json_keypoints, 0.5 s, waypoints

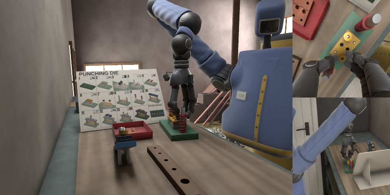R 556 1 93, 0 1 -100, -96 -28 0, 16, tips 0 -19 177, 15 20 179, -15 19 178. Camera 1019 638 281, -43 -89 -15, -90 44 -3
{"arm": {"points": [556.7, 0.0, 213.3, 573.9, 6.0, 93.3, 539.1, -4.3, 93.3], "thumb": [0.0, -19.5, 176.6], "index": [15.2, 20.1, 178.6], "middle": [-15.2, 18.6, 178.0]}}

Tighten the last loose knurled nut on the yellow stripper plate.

{"arm": {"points": [556.8, -1.4, 212.0, 566.7, -3.0, 92.0, 547.2, 1.5, 92.0], "thumb": [0.0, 6.8, 163.7], "index": [15.2, -1.8, 169.5], "middle": [-15.2, -1.5, 169.4]}}
